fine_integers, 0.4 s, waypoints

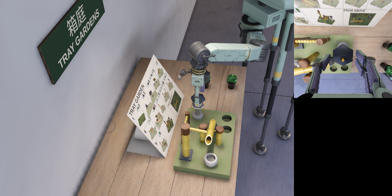R 770 268 1035, 0 0 -100, -68 -73 0, 72. Base. Camera 1395 1166 2091, -27 -67 -69, -88 46 -10
76955,26754,103514,29206,-11519,58,7152,0,0,0

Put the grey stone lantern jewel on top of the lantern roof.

76239,23919,107212,29205,-11508,-117,5048,0,-3,0
